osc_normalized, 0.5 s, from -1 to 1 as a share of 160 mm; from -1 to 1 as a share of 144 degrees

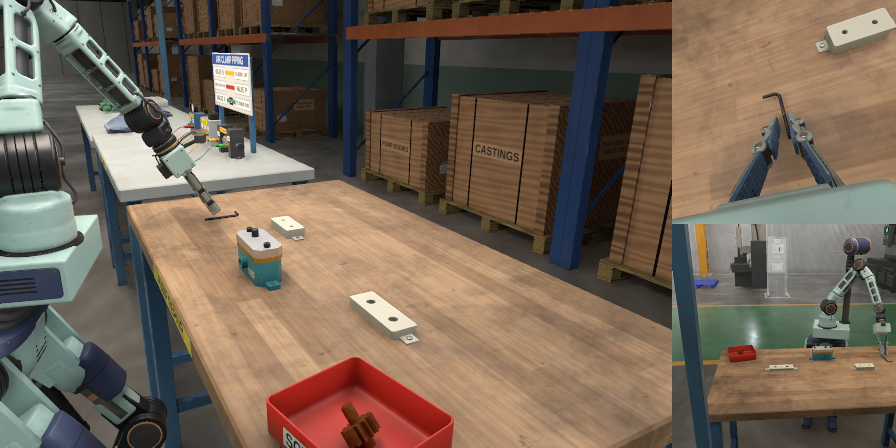R 334 370 40, 50 12 -86, 23 -97 0, 17. Base. Camera 373 -1008 431, 20 93 -31, 98 -21 0

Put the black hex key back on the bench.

[-0.026, -0.016, -0.049, -0.003, 0.001, 0.008, 0.75, 0.000, 0.000, 0.000]
